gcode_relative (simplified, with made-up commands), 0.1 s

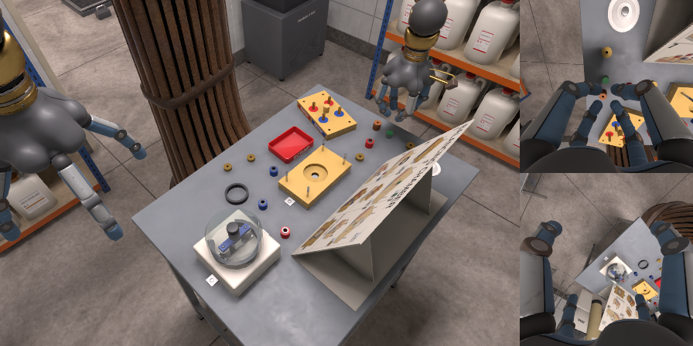R 412 -628 373, 0 0 -100, 10 99 0, 195, tips 0 -110 179, 109 0 179, 0 109 179, -109 0 179. L 635 154 109, 0 0 -100, 68 -73 0, 30, tips 0 25 179, 25 0 179, 0 -24 179, -24 0 179. Base. Camera 868 -687 816, -43 46 -78, 76 65 -5

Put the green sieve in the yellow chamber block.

T2 G91 G1 X0.3 Y1.2 Z-5.4 A0.1 B0.1 C-1.0 S29.7
